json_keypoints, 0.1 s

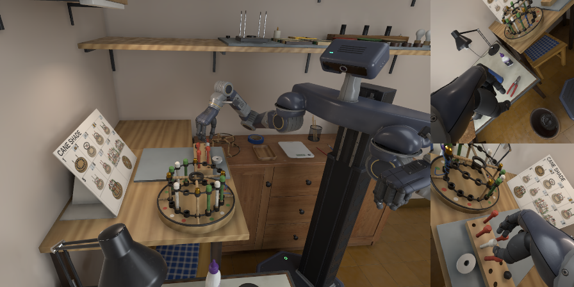R 368 -407 153, 0 0 -100, 97 26 0, 27, tips 15 26 124, 24 68 125, 6 68 125, -10 40 66, -21 39 59. L 248 299 232, 0 -1 -100, -82 57 0, 7, tips 15 -31 125, 15 -62 125, 6 -44 74, -10 -41 66, -21 -39 59. Base. Camera 892 497 639, -48 -76 -44, -85 52 3
{"right": {"points": [367.9, -406.5, 273.1, 345.0, -413.1, 153.1, 390.7, -401.0, 153.0], "thumb": [15.4, 25.5, 124.3], "index": [24.0, 67.7, 125.3], "middle": [6.1, 68.0, 125.0], "ring": [-9.8, 39.8, 65.6], "little": [-21.3, 39.2, 59.3]}, "left": {"points": [248.3, 299.4, 351.5, 237.2, 306.4, 231.5, 259.2, 291.0, 231.6], "thumb": [15.0, -31.1, 124.5], "index": [15.3, -62.3, 125.4], "middle": [6.5, -43.6, 74.4], "ring": [-10.2, -40.5, 65.8], "little": [-21.5, -38.7, 59.2]}, "base": [0.0, 0.0, 0.000]}

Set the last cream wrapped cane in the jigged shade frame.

{"right": {"points": [368.0, -406.5, 262.1, 345.2, -413.0, 142.1, 390.6, -400.9, 142.0], "thumb": [15.6, 25.4, 124.3], "index": [24.0, 68.2, 125.3], "little": [-21.1, 39.3, 59.3]}, "left": {"points": [248.1, 299.4, 351.5, 237.0, 306.3, 231.5, 258.9, 291.0, 231.5], "thumb": [15.0, -31.6, 124.9], "index": [14.8, -62.6, 125.4], "middle": [6.5, -43.7, 74.5], "ring": [-10.3, -40.8, 65.6], "little": [-21.2, -38.8, 59.2]}}
